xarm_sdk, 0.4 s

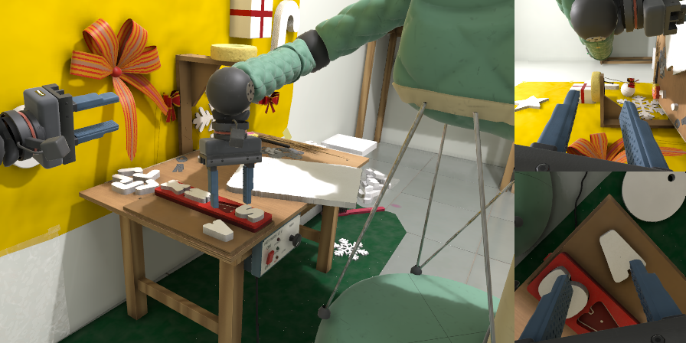R 403 227 479, -12 10 -99, 47 88 3, 57. L 514 407 660, -3 -100 7, 25 -8 -97, 41. Camera -75 787 827, 56 -75 -36, -79 -61 5
right.set_servo_cartesian([403.5, 226.7, 479.2, 178.5, -8.9, 152.3])
right.set_gripper_position(442)
left.set_servo_cartesian([513.8, 407.1, 660.5, -85.8, 14.4, 179.6])
left.set_gripper_position(313)

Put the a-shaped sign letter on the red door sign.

right.set_servo_cartesian([407.1, 247.5, 468.9, 179.9, -0.5, 170.4])
right.set_gripper_position(411)
left.set_servo_cartesian([513.9, 407.2, 660.4, -85.8, 14.4, 179.6])
